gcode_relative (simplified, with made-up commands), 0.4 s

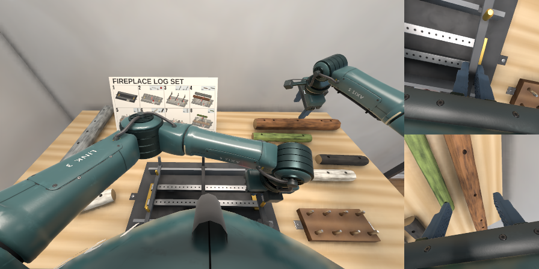R 639 -384 155, 35 -16 -92, 93 2 35, 72. L 305 -155 88, 17 0 -98, 2 -100 0, 12. Base. Head 2 46. Camera 110 3 528, 69 2 -72, 3 -100 0

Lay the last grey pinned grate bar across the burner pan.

T2 G91 G1 X1.3 Y0.7 Z-11.1 A-4.3 B2.0 C0.3 S0.0
